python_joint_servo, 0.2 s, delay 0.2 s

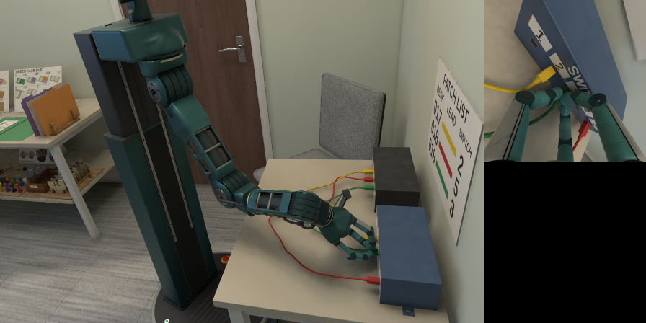R joints 8 29 81 44 -102 27, 645 54 48, 69 30 -65, 64 -68 36, 2, tips 0 -14 150, 0 0 143, -12 7 150. Torso joints 569. Base. Camera 867 -620 744, -58 64 -50, 79 60 -14
arm.servo_j([0.141, 0.500, 1.411, 0.772, -1.789, 0.477])
arm.gripper.move(0.002)
arm.move_thumb(0.000, -0.014, 0.150)
arm.move_index(0.000, 0.000, 0.143)
arm.move_middle(-0.012, 0.007, 0.150)
torso.move(0.569)
base.move(0.000, 0.000, 0.000)

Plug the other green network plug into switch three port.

arm.servo_j([0.142, 0.497, 1.415, 0.772, -1.792, 0.479])
arm.gripper.move(0.000)
arm.move_thumb(0.000, -0.015, 0.151)
arm.move_index(0.001, 0.000, 0.144)
arm.move_middle(-0.012, 0.007, 0.152)
